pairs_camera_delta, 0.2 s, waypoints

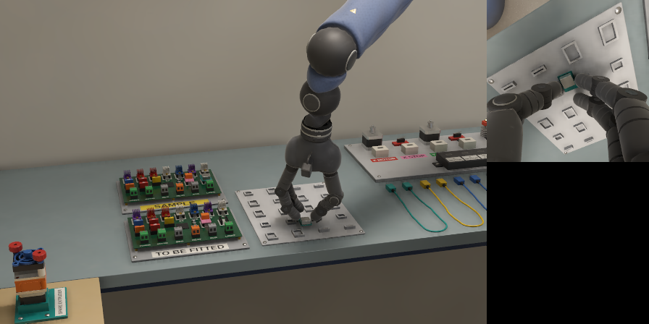R 130 99 1668, -5 85 53, -95 -21 24, 17, tips 0 -21 177, 15 19 178, -15 19 178. Base. Camera 774, -1 -92 -39

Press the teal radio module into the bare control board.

position x=+0 y=+6 z=+2 rotation rx=-0.1 ry=+0.0 rz=+0.1 grip=+1 thumb thumb_x=+0 thumb_y=+0 thumb_z=+0 index index_x=+0 index_y=+0 index_z=+0 middle middle_x=+0 middle_y=+0 middle_z=+0 | base forward=+0 left=+0 turn_left=+0.0
